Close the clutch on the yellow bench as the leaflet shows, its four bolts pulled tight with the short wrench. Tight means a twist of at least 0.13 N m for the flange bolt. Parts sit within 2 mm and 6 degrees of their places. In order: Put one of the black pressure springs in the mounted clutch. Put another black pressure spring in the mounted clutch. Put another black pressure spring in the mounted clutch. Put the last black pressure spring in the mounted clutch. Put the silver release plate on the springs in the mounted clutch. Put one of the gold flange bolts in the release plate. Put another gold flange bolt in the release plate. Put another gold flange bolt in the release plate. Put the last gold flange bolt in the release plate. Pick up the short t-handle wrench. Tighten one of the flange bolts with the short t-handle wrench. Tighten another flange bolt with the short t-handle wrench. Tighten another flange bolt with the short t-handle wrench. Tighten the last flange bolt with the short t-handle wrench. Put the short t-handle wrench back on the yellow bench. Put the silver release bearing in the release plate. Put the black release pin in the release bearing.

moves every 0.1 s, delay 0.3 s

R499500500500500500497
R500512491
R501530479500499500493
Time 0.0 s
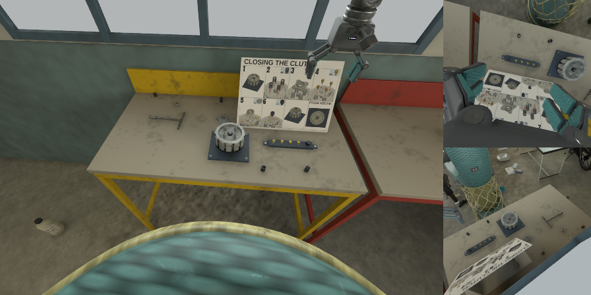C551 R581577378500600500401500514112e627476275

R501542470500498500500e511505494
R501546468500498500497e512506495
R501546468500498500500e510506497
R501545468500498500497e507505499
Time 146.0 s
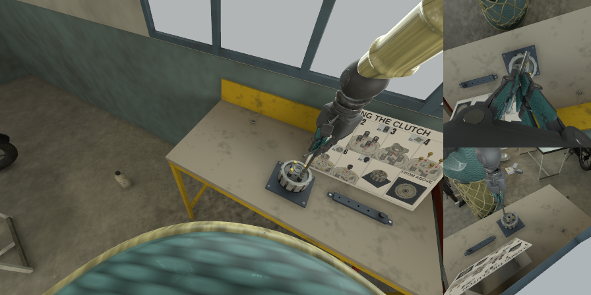C551 R577613338499600501463499593008e572455272

R500499500499531499507
hold
R499500500500501499500
R500499499500498499540
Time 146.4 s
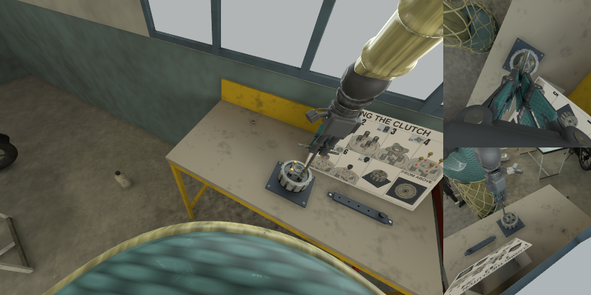C551 R577613338498600501536500593013e556455275

R500491499500491499540
R499483500500482500540
R500486500500466500540
R501495499500452500519
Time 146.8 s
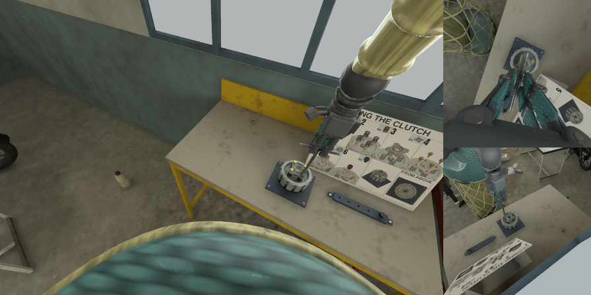C551 R577612338500600500537500593023e551456275

R501500500500446501500
R501501501500445501500e552501492
R500500500500445500500
R499500500500446500500e550506493
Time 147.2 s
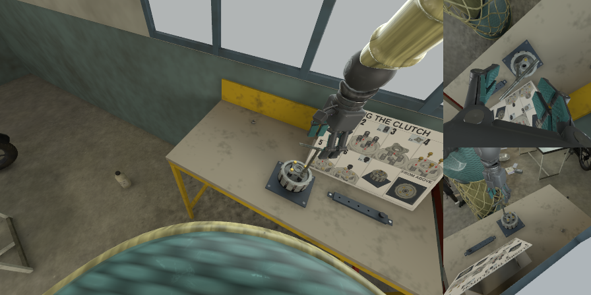C551 R577608338500600500481500598076e561453269

R499500500500445500500
R501500500500446500500
R501500500500446500500e552514494
R499500500500445500500
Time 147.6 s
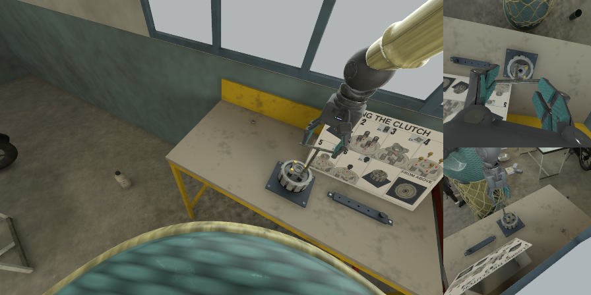C551 R577608338500600500414500551076e584454266

R499500501500445500500
R500500501500446500500
R500500500500446501500e553527496
R500500500500446501500
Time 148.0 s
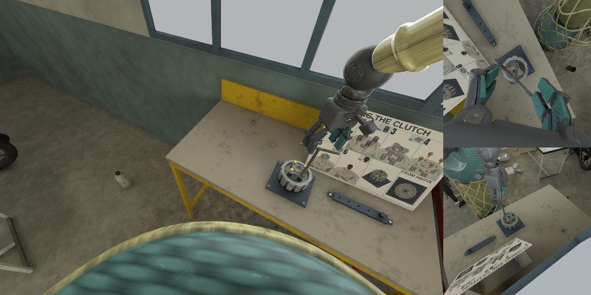C551 R577608338500600499404500471076e606460264

R500500500500446500500e546530499
R499500500500445500500
R499500500500445500500
R499500500500445500500e534531500
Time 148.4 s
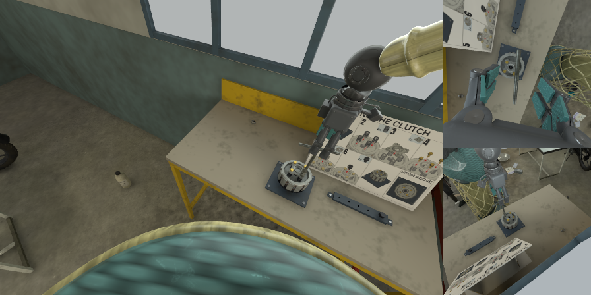C551 R577608338500600500457500410076e627471263

R500500500500446500500
R500500500500446500500e528529501
R499500500500445500500
R499500500500445500500e522527502
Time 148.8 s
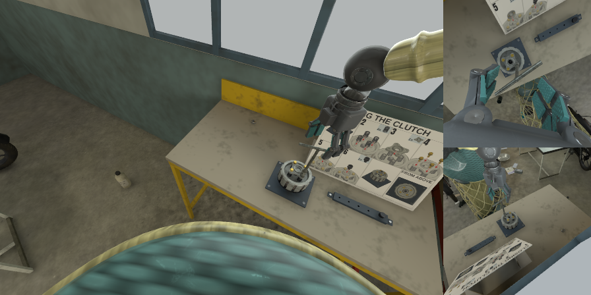C551 R577608338500600500529500404076e644485263

R499500500500446500500
R500500500500448500500e517524502
R500500500500448500500
R500500500500449500500
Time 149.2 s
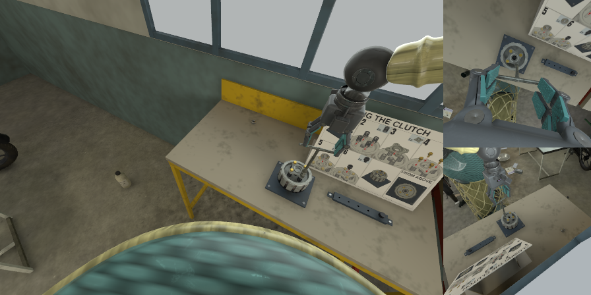C551 R577608338500600500594500466076e655497264

R499500500500465500500e508514502
hold
R499500500500498500500
hold
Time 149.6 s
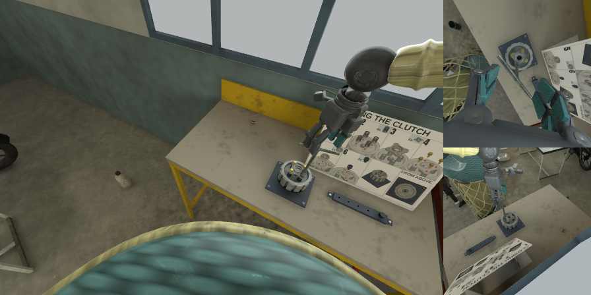C551 R577608338500600500592500540076e661506264

R499500500500500500500
R499508500500494500500
R499517500500487500460
R499515500500505500460
R500506501500534500460e493491502
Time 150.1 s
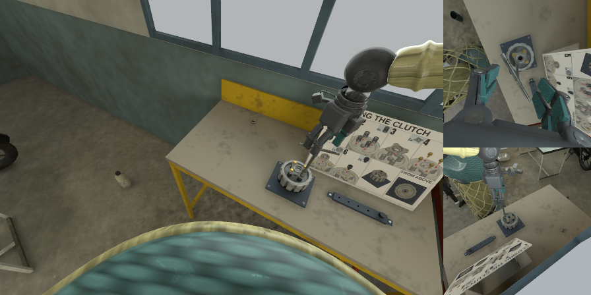C551 R577608338500600500589500545076e663508265

R499499500500549500490e490485500
R499498499500552500466
R499499500500553500500
R499500500500554500500e483478500
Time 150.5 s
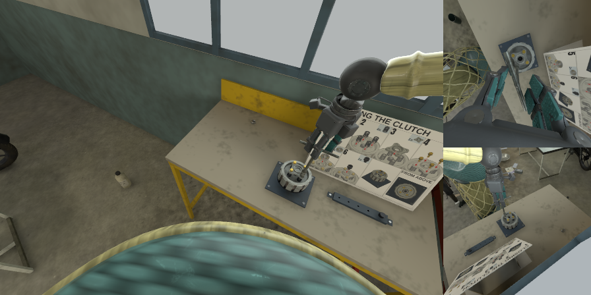C551 R576613338500600500595500532034e661508267

R499500500500554500500
R499500499500554500500e480477499
R499499499500555500500
R499499500500555500500e475474501
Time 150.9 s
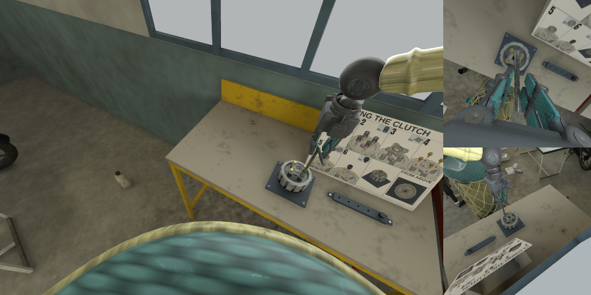C551 R576613338500600500589500454011e655499267

R499499500500555500500
R499499500500554500500
R499499499500554499500e464471502
R499499499499555499500
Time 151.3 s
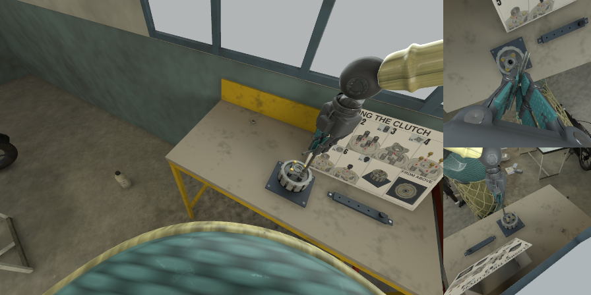C551 R576613338500600500536500407008e645488266

R499499500499555499500
R500499500499555499500
R499499499499555499500e451474505
R499499499498554499500
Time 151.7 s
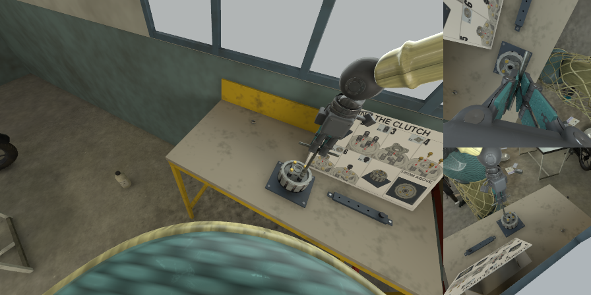C551 R576613338499600500447500415008e631476266

R500499499498554499500
R500499499498555500500
R499499498498555500500e452486507
R499499498498554500500
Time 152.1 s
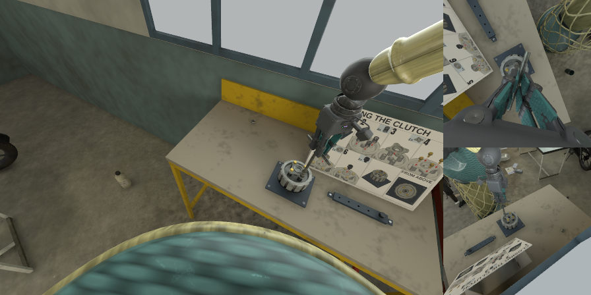C551 R576613338499600501402499482008e611464267

R499499499498554500500
R498499499499554500500e457494507
R498499499499554500500
R499499498499554500500
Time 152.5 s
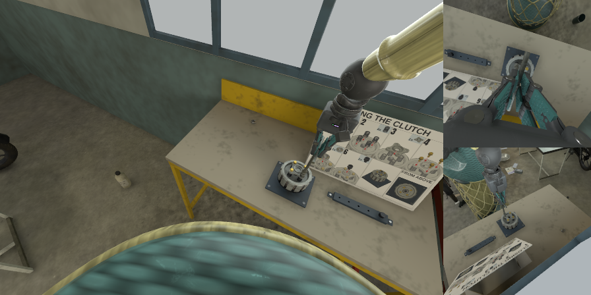C551 R577613338500600501420499561008e588457270

R499499499500541500500
R499499500500520499500
hold
hold
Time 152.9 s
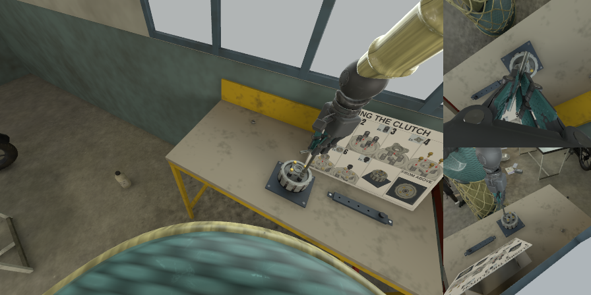C551 R577613338499600500489500599008e570455272

hold
R499499499
hold
R499498499500499499500
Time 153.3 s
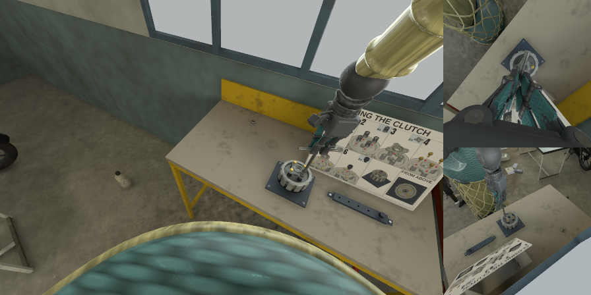C551 R577613338499600500506500600008e566455273

R499495499500497499500
R499487500
R500481500500494500500
R500487499500474500500
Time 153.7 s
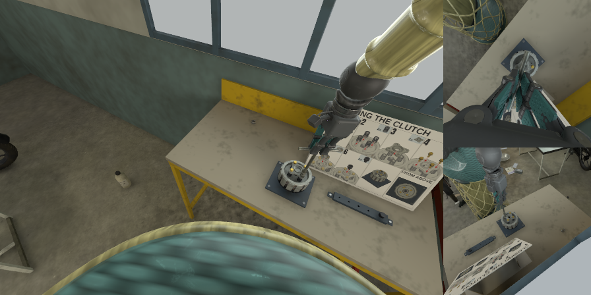C551 R577613338499600501505500600008e566455273

R500496499500454500500e541501490
R502500501500446500500e550505492
R501500501500445500500
R499499500500446501500
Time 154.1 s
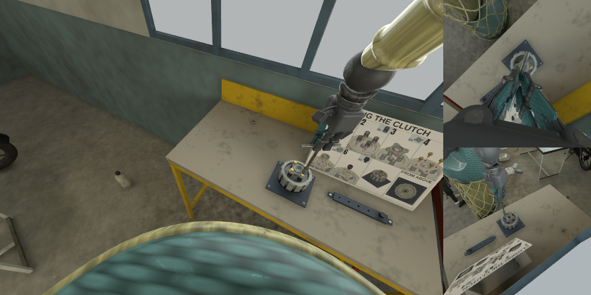C551 R577608338500600500486500599008e570453268

R498499499500446500500e554513494
R500500500500446500500
R501500501500445501500
R500499501500445501500
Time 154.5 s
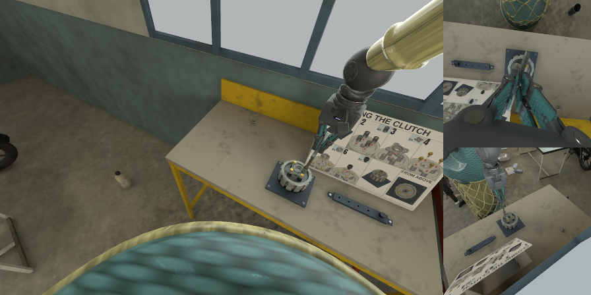C551 R576608338500600500418500557008e590456265

R500499500500445500500e551525496
R499499499500445500500
R499500500500445500500
R500500501500446500500e544531499
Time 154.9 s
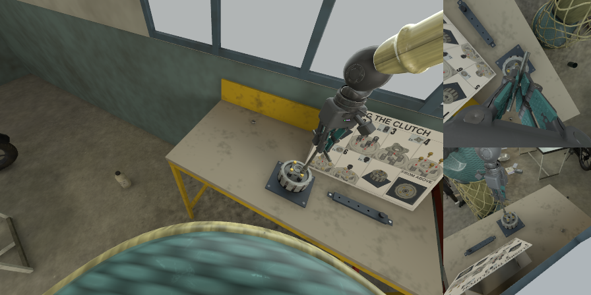C551 R576608338500600499403499477008e613464263

R500500500500446500500
R500499500500445501500
R497500500501450499500e528526502
R489501503504467495500
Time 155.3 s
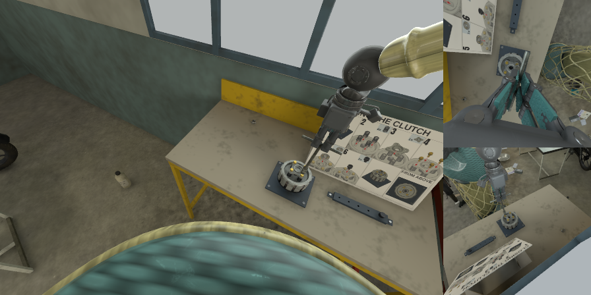C551 R576608338501600499452500412008e633476263

R481502506507484492500
R475501509509491490500
R475501508509493490500
R481503506508494492500
